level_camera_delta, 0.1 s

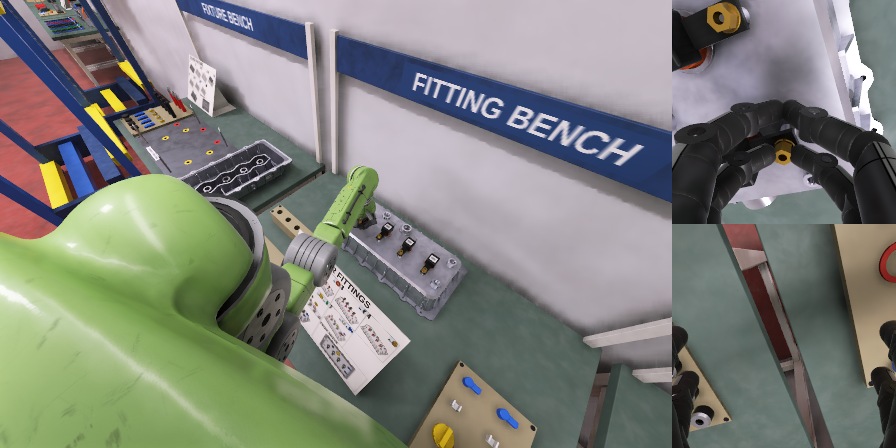R 460 641 -287, 0 100 0, -45 0 89, 126, tips 18 -74 147, 18 74 147, -18 74 147, -18 -74 147. L 103 708 535, 9 99 9, -92 12 -38, 0, tips 19 5 146, 18 -7 146, -18 -13 146, -18 12 147. Base. Head 38 53. Camera 808, 0 80 60, 100 0 0

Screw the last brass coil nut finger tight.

R500500500i500500500m500500500 L491501500506558506500t500477486i500532479m500534480r500465478 B500500500 E499500
